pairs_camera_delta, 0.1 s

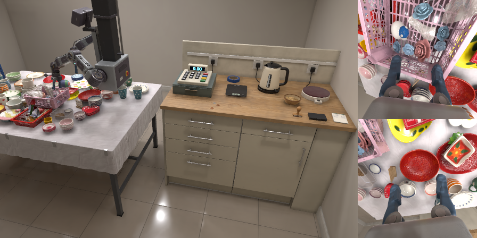R -865 -421 2239, 0 85 53, 22 -51 83, 72. L -1023 -266 2167, -7 95 30, 27 -27 93, 62. Base. Camera 1084, 0 -85 -52

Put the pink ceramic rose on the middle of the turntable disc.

R: position x=+0 y=+0 z=+0 rotation rx=-0.1 ry=+0.0 rz=+0.0 | L: position x=-1 y=+14 z=+16 rotation rx=+0.2 ry=+0.0 rz=+0.4
